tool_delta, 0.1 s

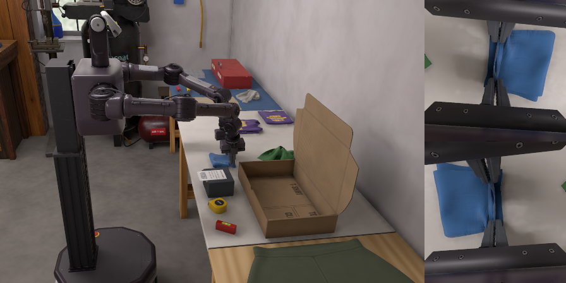R 130 877 1606, 5 98 19, 98 -9 17, 2. L 112 872 1694, 13 98 -16, -98 10 -17, 4. Base. Camera 902, 2 43 90, 100 -4 0

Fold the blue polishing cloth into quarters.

R500500502500500500498 L499500504500500500502 B500500500
